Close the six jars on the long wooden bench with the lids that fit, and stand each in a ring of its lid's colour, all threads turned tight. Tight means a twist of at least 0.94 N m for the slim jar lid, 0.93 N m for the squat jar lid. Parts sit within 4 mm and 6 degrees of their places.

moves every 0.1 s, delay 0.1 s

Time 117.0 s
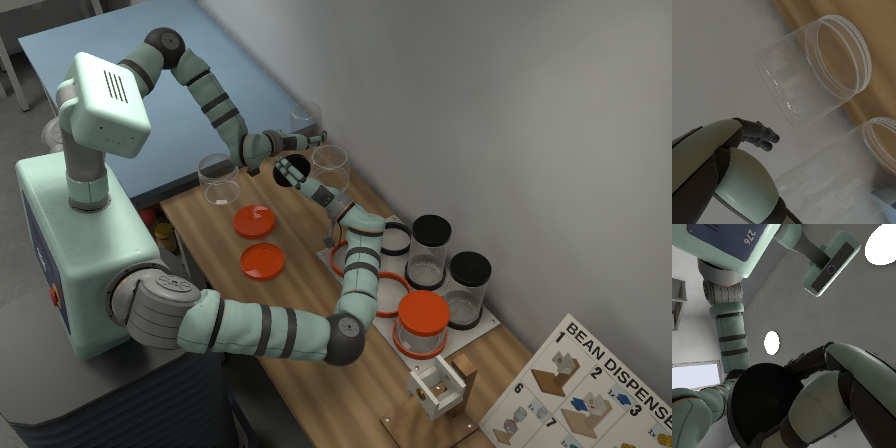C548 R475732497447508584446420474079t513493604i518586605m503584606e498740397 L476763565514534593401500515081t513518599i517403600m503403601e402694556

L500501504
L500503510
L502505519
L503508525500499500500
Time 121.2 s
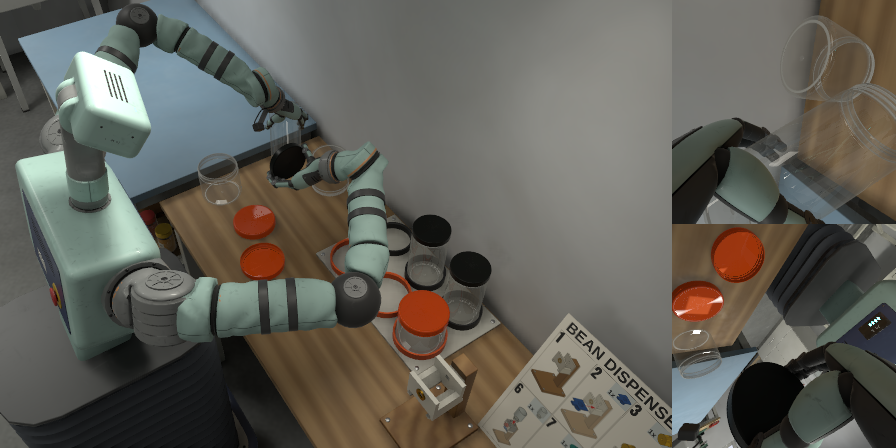C548 R474725496449516585431551449079t513493604i518586605m503584606e504713399 L464760568472590534406480474072t513503605i518418605m503420605e390681558

R510490501514491470500 L495488465474490497500
R511491501514490471500 L497488465474490496500
R511492500514490471500 L499487465474491495500
R511492500513490470500 L499486464475491494500
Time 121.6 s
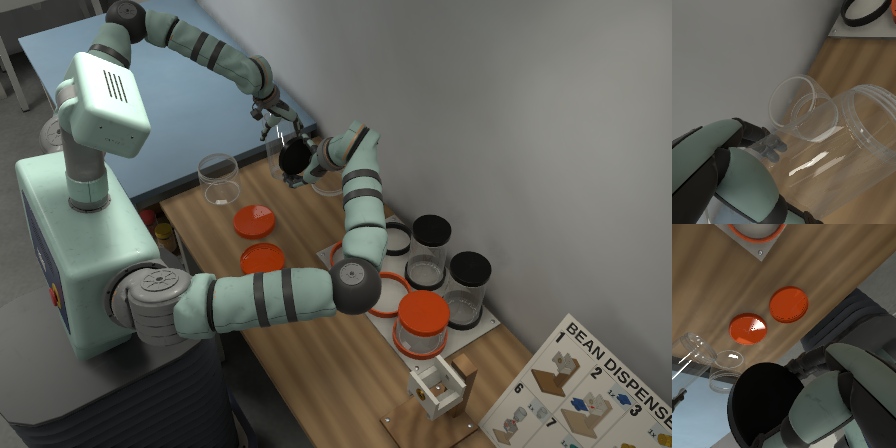C548 R478721497445521581470585457079t512493604i518586605m503584606e504704399 L463755552475597494408474469072t512503604i518418605m503420605e384679559

R512491501512490470500 L500485465475491493500
R512491501511489470500 L502484468475491493500
R512490502511489469500 L504483472475491492500
R510489503510489469500 L505481476475490491500
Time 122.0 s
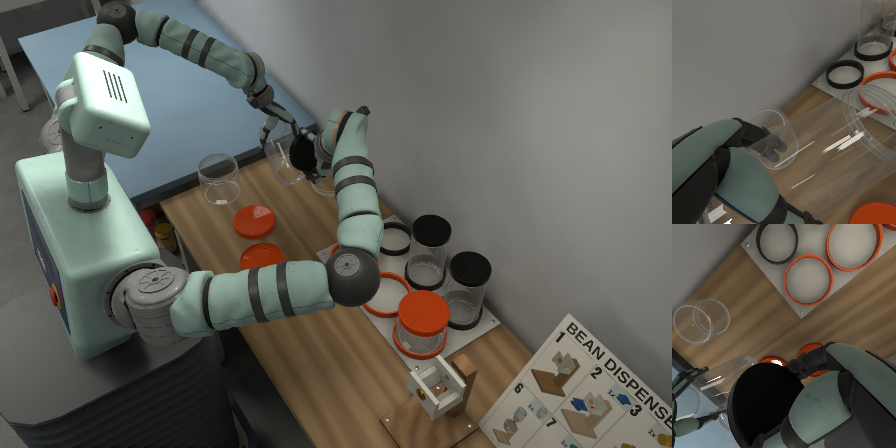C548 R484718497444532576519595474079t512493604i518586605m503584606e503696398 L465749536488589456410472467072t512503604i518418605m503420605e379681561

R508488503509489469500 L506479482476490491500
R506489504508490471500 L507478489477490491500e489511505
R502491505507492474500e496487500 L508478495480491491500e493511504
R499495507505494481500 L508482498485493493500e497509503
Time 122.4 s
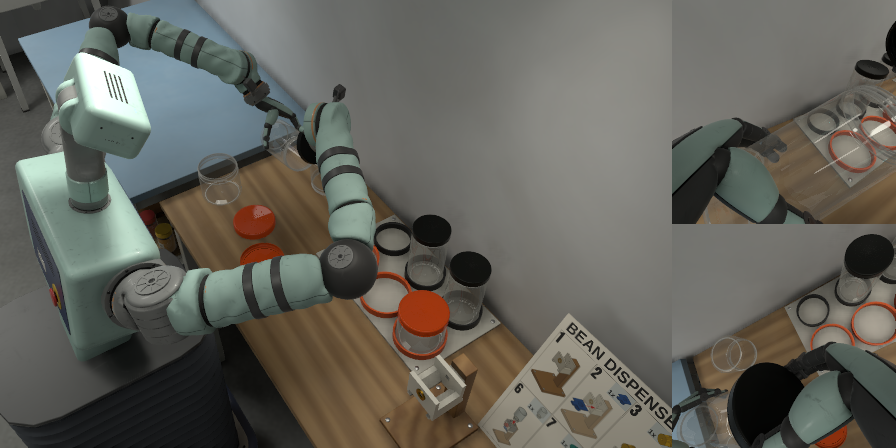C548 R488715499449547572562578493079t512493604i518586605m503584606e501689396 L468739528508568427411472463072t512503604i518418605m503420605e373685563

R496499508503497490500 L505488496492497497500
R495503506 L503493495497499499500
hold
Lt503454496i499529500m501524497
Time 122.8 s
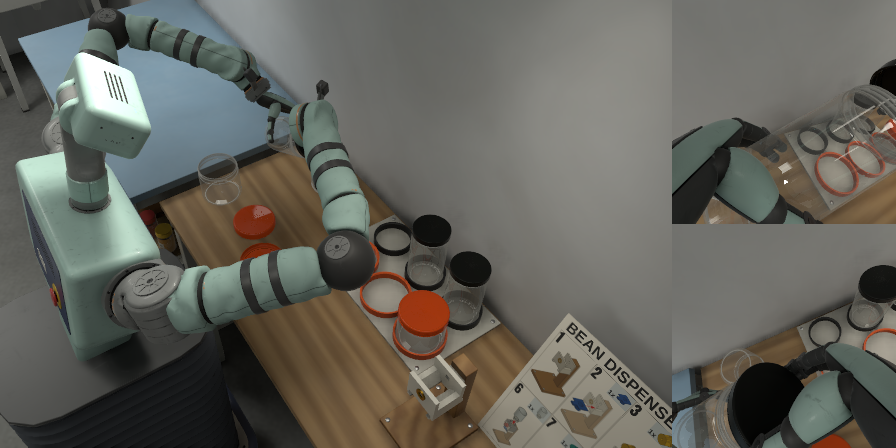C548 R487715503453551572572569498079t512493604i518586605m503584606e501687398 L471734527515559421412472462072t512503604i518418605m503420605e372687564

hold
hold
R497502501502503500500
R496504504505505500500
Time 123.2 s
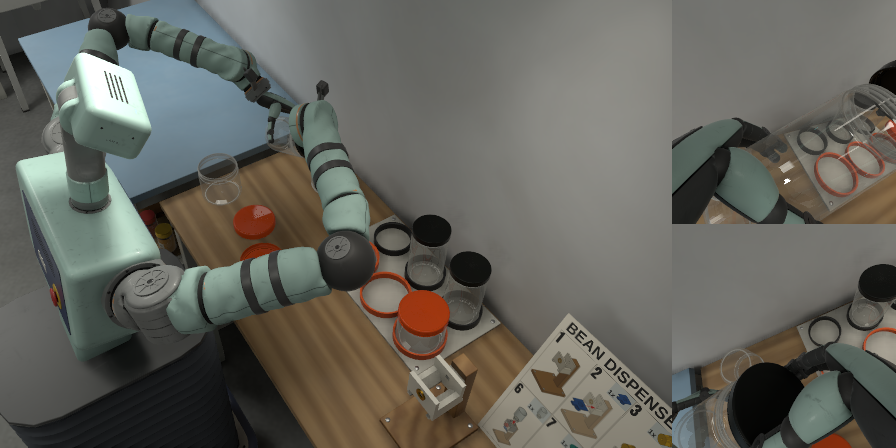C548 R487715503454550573572569498079t512493604i518586605m503584606e501687398 L471734527515559421412472462071t512503604i518418605m504421606e372687564

R495505505506505499500
R495505505505505499500
R495505505505505500500t503548498i499473503
R495505504505505500500
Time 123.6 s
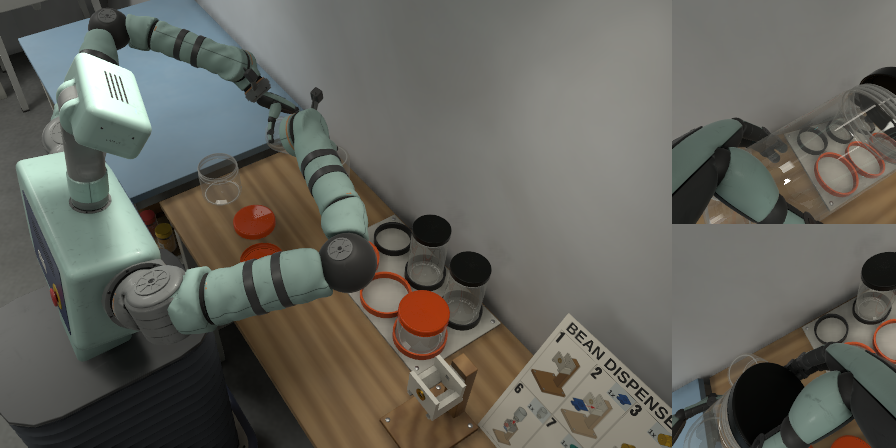C548 R485718505460545580572569498079t512493604i518586605m503584606e501689399 L471734527515559421412472462071t512503604i518419605m504421606e372687564

R497502502504503500500
hold
Lt504454496i498527501
hold
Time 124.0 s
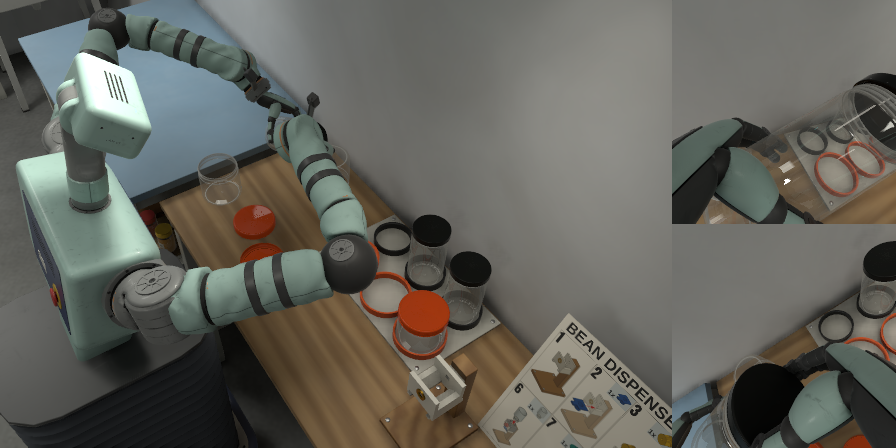C548 R484719507463541583572569498079t512493604i518586605m503584606e502691400 L471734527515559421412472462071t512503604i518419605m504421606e372687564

hold
R499498499501501500500
R498498499501502499500
R498500500501502499500
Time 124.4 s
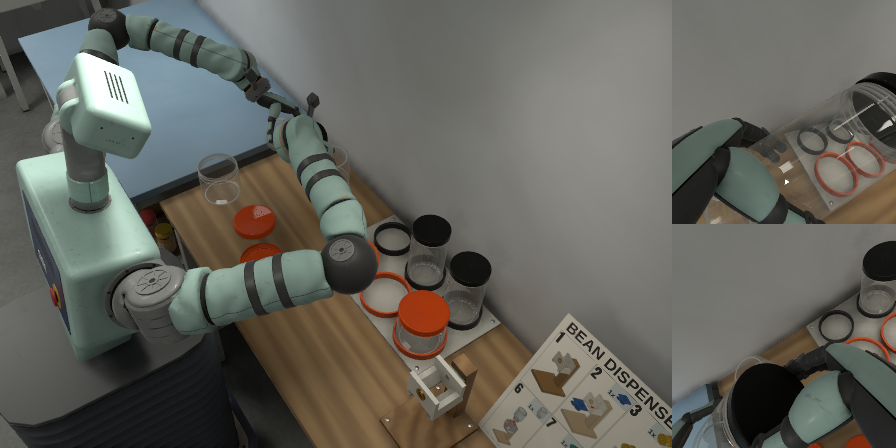C548 R484719507464540584572569498079t512493604i518586605m503584606e502691400 L471734527515559421412472462072t513503604i517418605m503421606e372687564

R497501502
R497501503
R497500502
R497500501
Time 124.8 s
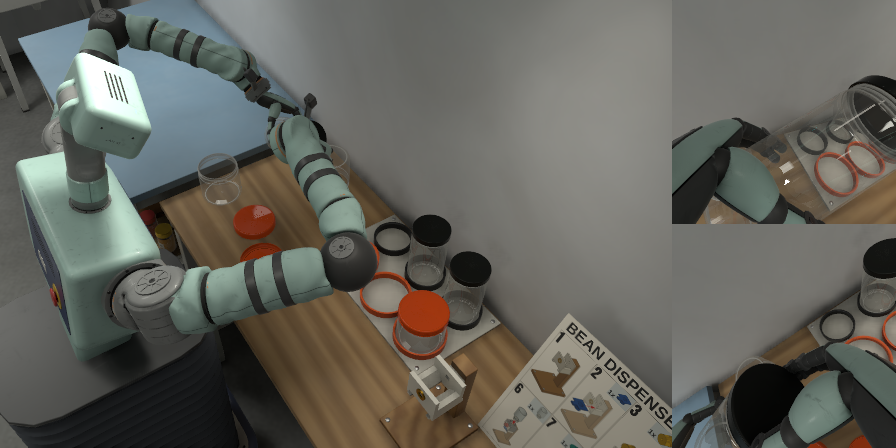C548 R483720508465540585573569497079t512493604i518586605m503584606e501691401 L471734527515559421412472462072t513504604i517418605m503421606e372687564

R498500500
hold
R499499500
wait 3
Re495483502
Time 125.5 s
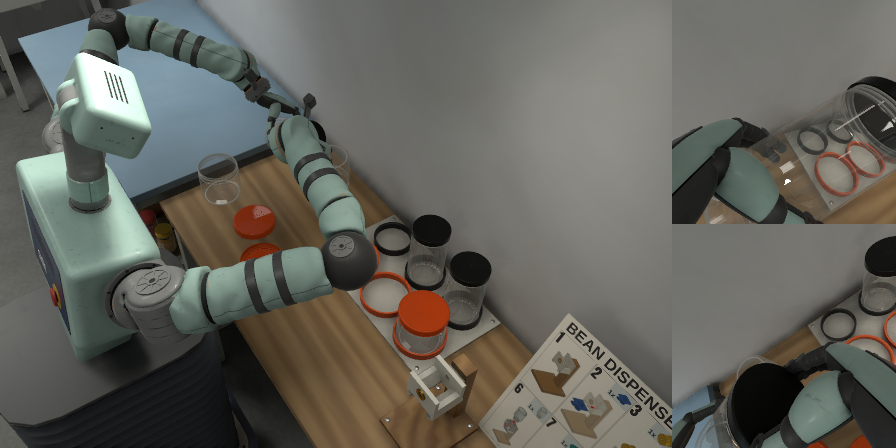C548 R483720509465540585573569497079t512493604i518586605m503584606e501691402 L471735527515559421412472462072t512503604i517418605m503421606e372687564

Re490468500 Le503501500
Re487465502
Re486467503
R498499499e484467504
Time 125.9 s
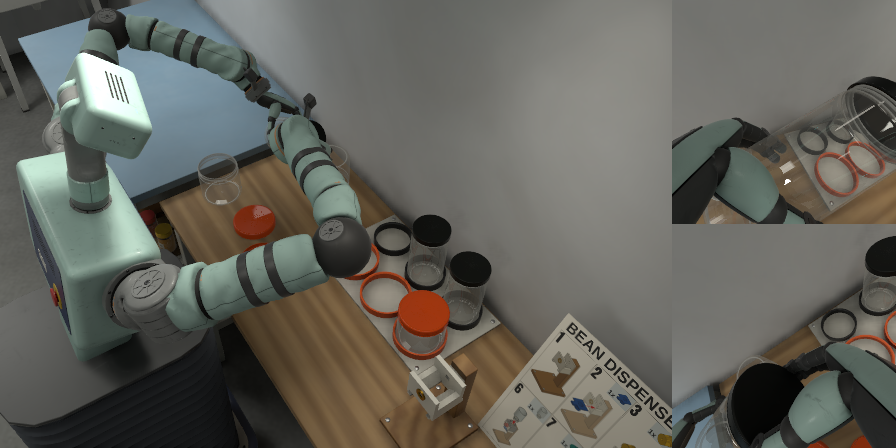C548 R483720509465540585573569498079t512493604i518586605m503584606e498680401 L471734527515559421412472462072t512503604i517418605m503421606e372687564

R499499499499501501500e482468506
R499499499494506508500e486478510
R499498500489512517500
R499498500483518527500
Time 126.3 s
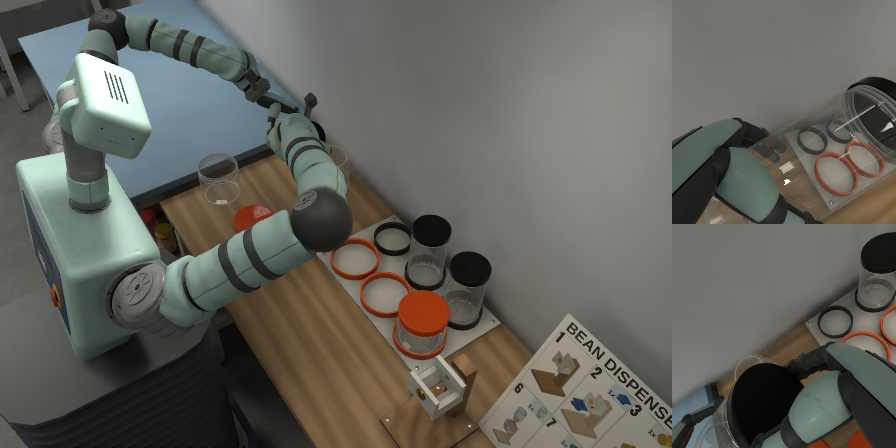C548 R483720508466541585569572492079t512493604i518586605m503584606e491668402 L471735527515559421412472463072t512503604i517418605m503421606e372687564

R499499500478524535500
R497499500477526538500
R497498500477526539500t502548498i498474502m501476498
R498498500476526539500
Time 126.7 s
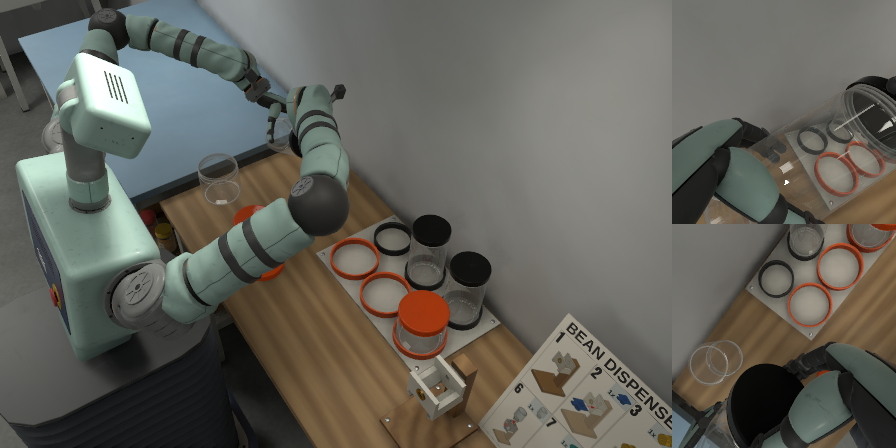C548 R483720509472551581520586453079t512493604i518586605m503584606e491669411 L471735527515559421412472462072t513503604i517418605m503421606e372687564

R498498501476526540500
R498498501477526540500
R498498500477526539500 Lt502454496i500526501
R499498500477527539500
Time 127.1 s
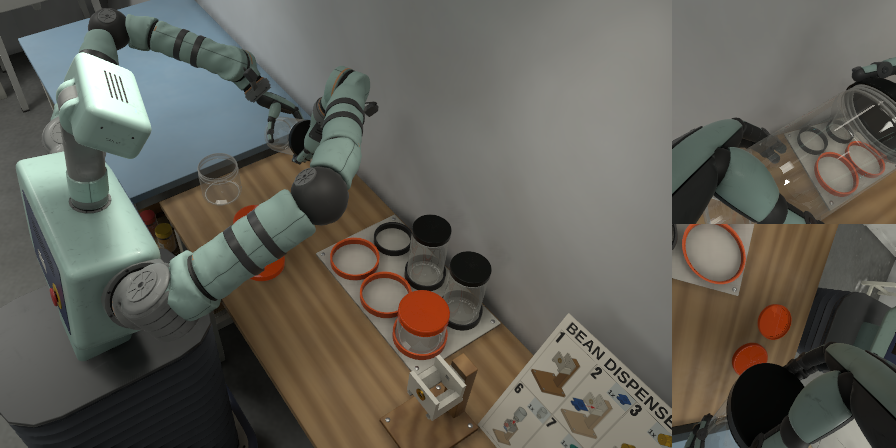C548 R483720509469562572452555432079t512493604i518585605m503584606e491677423 L471734527515559421412472462072t513503604i517418605m503421606e372687564

R499499500477527539500
R499499500477526540500e506529508
R500499500477526540500
R500500499477527539500
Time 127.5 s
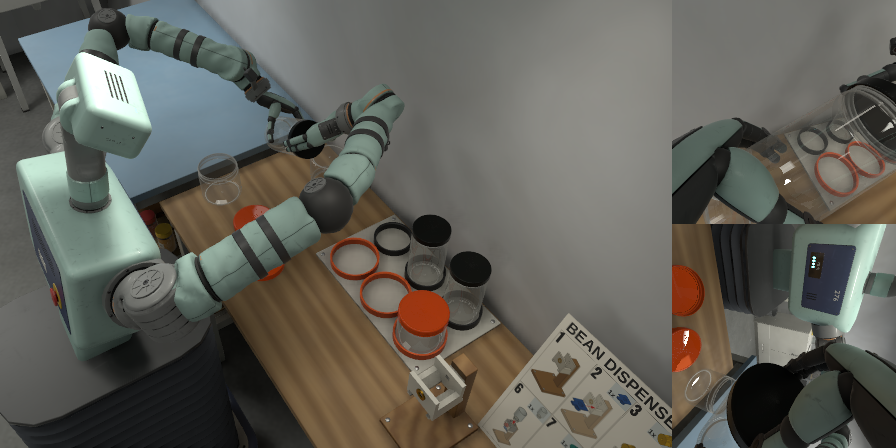C548 R483720509459565564413492452079t512493604i518585605m504584606e493688427 L471734527515559421412472462072t512503604i517418605m503421606e372687564

R499500499477527539500
R500500498477527540500e514517475
R500500499477527540500
R499500499477527540500
